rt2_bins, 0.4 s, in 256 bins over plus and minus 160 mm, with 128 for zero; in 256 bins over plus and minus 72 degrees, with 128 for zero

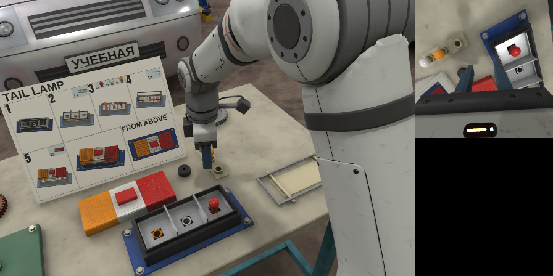R 543 181 127, -1 0 -100, -100 0 1, 37. Camera -4 190 639, 77 -2 -64, -8 -100 -6

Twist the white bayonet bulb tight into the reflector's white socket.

0 206 133 126 128 128 133 168
